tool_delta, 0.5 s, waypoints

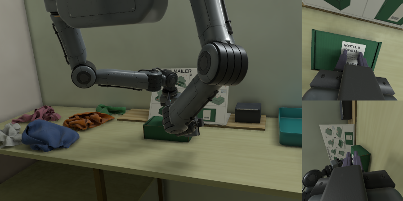R 155 401 1085, 35 31 88, 4 94 -34, 10. L 77 433 1275, 10 96 27, 93 1 -37, 34. Base. Camera 525, -2 26 97, 100 8 0

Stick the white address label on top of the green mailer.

R505501499500500499500 L489499503500507500500 B500500500
